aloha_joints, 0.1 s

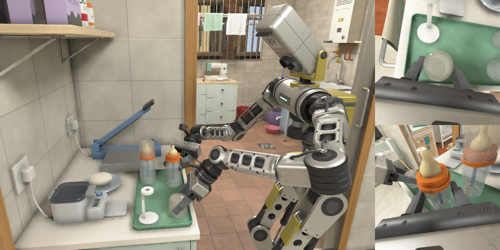R joints 38 9 -48 86 -127 36 -19, 538 118 84, 47 82 -33, 86 -50 -1, 57. L joints 65 66 -84 112 -140 55 62, 516 290 37, 64 -1 -77, 0 -100 1, 58. Torso joints 423. Camera 484 999 529, 0 -95 -31, -100 -1 1
[1.135, 1.145, -1.458, 1.954, -2.448, 0.956, 1.078, 0.53, 0.666, 0.161, -0.838, 1.500, -2.216, 0.633, -0.328, 0.52, 0.423]

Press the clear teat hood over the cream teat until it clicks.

[1.136, 1.145, -1.458, 1.955, -2.448, 0.956, 1.075, 0.47, 0.666, 0.161, -0.837, 1.501, -2.216, 0.632, -0.328, 0.43, 0.423]
